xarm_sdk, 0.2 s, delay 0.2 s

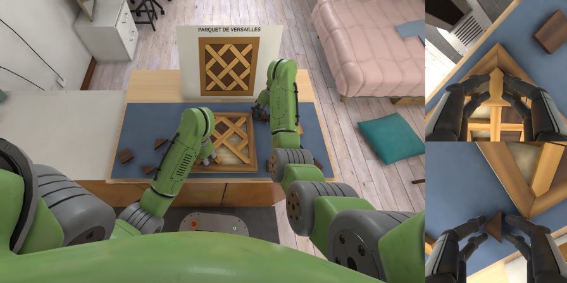R 587 -172 32, 0 0 -100, 47 88 0, 32, tips 18 -24 147, 18 24 147, -18 24 147, -18 -24 147. L 362 72 51, 0 0 -100, 63 77 0, 19, tips 18 18 146, 18 -17 146, -18 -18 146, -18 18 146. Base. Head 5 64. Camera 95 6 755, 43 4 -90, 9 -100 0
right.set_servo_cartesian([587.5, -172.1, 32.3, 180.0, 0.0, 152.0])
right.set_gripper_position(213)
right.move_thumb(18.3, -23.7, 146.6)
right.move_index(18.4, 23.9, 147.0)
right.move_middle(-18.4, 23.7, 146.5)
right.move_ring(-18.4, -24.1, 146.8)
left.set_servo_cartesian([362.3, 71.6, 50.8, -180.0, 0.0, 140.6])
left.set_gripper_position(131)
left.move_thumb(18.4, 18.0, 146.3)
left.move_index(18.4, -17.4, 146.5)
left.move_middle(-18.4, -17.6, 146.3)
left.move_ring(-18.4, 17.9, 146.3)
base.move(0.0, 0.0, 0.0)
head.move(5.4, 64.3)

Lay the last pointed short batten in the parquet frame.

right.set_servo_cartesian([587.4, -172.1, 32.3, 180.0, 0.0, 152.0])
right.set_gripper_position(172)
right.move_thumb(18.3, -18.7, 146.6)
right.move_index(18.4, 18.9, 147.0)
right.move_middle(-18.4, 19.7, 146.5)
right.move_ring(-18.4, -19.1, 146.8)
left.set_servo_cartesian([362.9, 73.2, 50.8, -180.0, 0.0, 140.6])
left.set_gripper_position(31)
left.move_thumb(18.4, 12.0, 144.3)
left.move_index(18.4, -9.4, 144.5)
left.move_middle(-18.4, -9.6, 143.3)
left.move_ring(-18.4, 9.9, 143.3)
